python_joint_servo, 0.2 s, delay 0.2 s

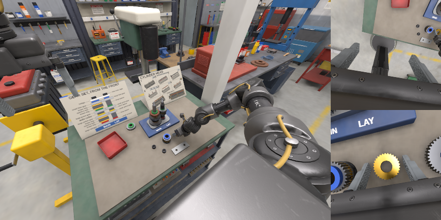R joints 70 63 -118 107 -19 -37 -65, 488 -419 28, 50 -1 -87, -2 -100 0, 70. L joints 160 -2 -138 96 -30 65 -167, 454 56 555, 0 0 -100, 0 -100 0, 110. Torso joints 922. Base. Head -35 43. Camera 118 -48 723, 60 -42 -68, -57 -82 0
right.servo_j([1.229, 1.102, -2.052, 1.867, -0.333, -0.642, -1.134])
right.gripper.move(0.070)
left.servo_j([2.790, -0.027, -2.406, 1.675, -0.523, 1.132, -2.913])
left.gripper.move(0.110)
torso.move(0.922)
base.move(0.000, 0.000, 0.000)
head.move(-0.610, 0.749)

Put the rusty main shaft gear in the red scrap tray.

right.servo_j([1.262, 1.124, -2.039, 1.908, -0.387, -0.652, -1.110])
left.servo_j([2.791, -0.026, -2.405, 1.677, -0.523, 1.131, -2.912])
